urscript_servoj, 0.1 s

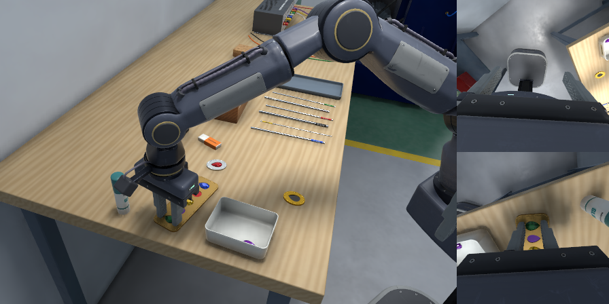R joints 27 55 3 50 -23 67 -40, 583 -477 17, 0 0 -100, 38 -93 0, 27. L joints -39 36 2 73 -16 84 43, 445 -37 269, 0 0 -100, 0 -100 0, 110. Torso joints 526. Camera 787 -46 555, -49 -61 -63, -81 59 5
servoj([0.4697, 0.9657, 0.0496, 0.8804, -0.3943, 1.1656, -0.7008]) # right
rq_move(193) # right
servoj([-0.6728, 0.6344, 0.0264, 1.2746, -0.2843, 1.4677, 0.7578]) # left
rq_move(0) # left
set_torso([0.526])

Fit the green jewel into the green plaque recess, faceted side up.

servoj([0.4616, 0.9424, 0.0506, 0.8773, -0.3914, 1.1928, -0.7023]) # right
